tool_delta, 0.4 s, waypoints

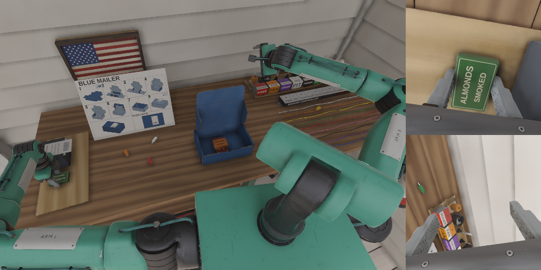R 248 526 856, -20 56 81, -17 -83 53, 100. L -622 870 460, 0 100 1, -29 -1 96, 51. Base. Camera 893, 1 77 64, 100 -2 0

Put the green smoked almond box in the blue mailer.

L496499468500500501497 B500500500
